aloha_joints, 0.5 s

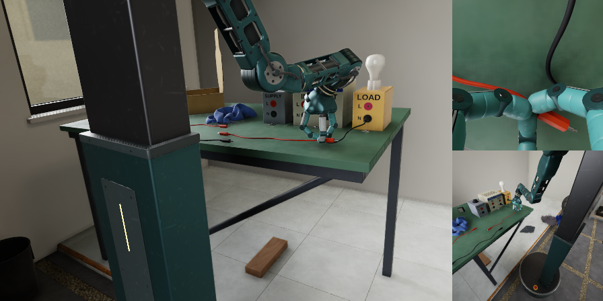R joints 22 20 77 39 -112 72, 460 -79 11, 2 2 -100, 11 -99 -2, 0, tips 0 -5 132, 8 5 137, -8 5 137. Torso joints 804. Base. Camera -436 -523 305, 70 65 -30, 66 -74 -8
[0.381, 0.342, 1.346, 0.687, -1.959, 1.253, 0.00, 0.000, -0.005, 0.132, 0.008, 0.005, 0.137, -0.008, 0.005, 0.137, 0.804, 0.000, 0.000, 0.000]

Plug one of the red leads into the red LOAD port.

[0.390, 0.264, 1.541, 0.705, -1.962, 1.248, 0.07, 0.000, 0.004, 0.125, -0.017, -0.009, 0.113, 0.016, -0.009, 0.114, 0.804, 0.000, 0.000, 0.000]
